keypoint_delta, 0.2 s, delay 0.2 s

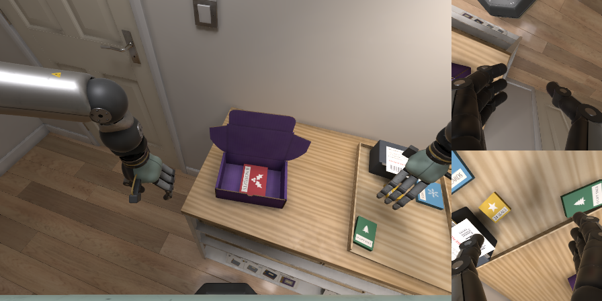R 517 584 311, -3 100 -2, -75 -4 -66, 125, tips 0 -72 145, 23 70 147, 0 70 147, -23 71 147. L -201 555 286, 1 100 0, -100 1 0, 56, tips 0 38 145, 23 -36 147, 0 -36 147, -23 -36 147. Base. Head 0 53. Camera 1510, 0 80 60, 100 0 0

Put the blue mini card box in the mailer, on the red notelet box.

R601516501476498519528500483t500500500i500500500m500500500r500500500 L500500500496500500505500500t500500500i500500500m500500500r500501500 B500500500 E501500
